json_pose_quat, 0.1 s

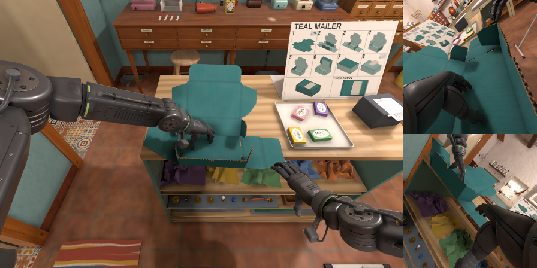R 361 -245 840, 30 12 -95, 88 35 32, 81, tips 12 -31 89, 18 110 90, 3 111 91, -10 111 88, -26 106 69. L 528 -1 845, 0 1 -100, -48 88 0, 57, tips 12 -5 106, 17 -74 106, 3 -75 105, -11 -82 102, -23 -82 89. Base. Head 0 50. Camera 126 -1 1377, 64 0 -77, 0 -100 0
{"right": {"position": [0.361, -0.245, 0.840], "rotation": [0.091, 0.554, 0.816, 0.136], "gripper": 0.081, "thumb": [0.012, -0.031, 0.089], "index": [0.018, 0.110, 0.090], "middle": [0.003, 0.111, 0.091], "ring": [-0.010, 0.111, 0.088], "little": [-0.026, 0.106, 0.069]}, "left": {"position": [0.528, -0.001, 0.845], "rotation": [0.001, -0.246, 0.969, 0.003], "gripper": 0.057, "thumb": [0.012, -0.005, 0.106], "index": [0.017, -0.074, 0.106], "middle": [0.003, -0.075, 0.105], "ring": [-0.011, -0.082, 0.102], "little": [-0.023, -0.082, 0.089]}, "base": [0.000, 0.000, 0.000], "head": [-0.001, 0.872]}

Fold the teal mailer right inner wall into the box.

{"right": {"position": [0.361, -0.244, 0.781], "rotation": [0.115, 0.542, 0.814, 0.172], "index": [0.018, 0.110, 0.089], "middle": [0.004, 0.111, 0.091], "ring": [-0.011, 0.111, 0.088]}, "left": {"position": [0.527, 0.000, 0.836], "rotation": [-0.002, -0.246, 0.969, 0.008], "gripper": 0.038, "thumb": [0.013, -0.018, 0.105], "index": [0.017, -0.070, 0.106], "middle": [0.003, -0.076, 0.105], "ring": [-0.011, -0.081, 0.102]}}
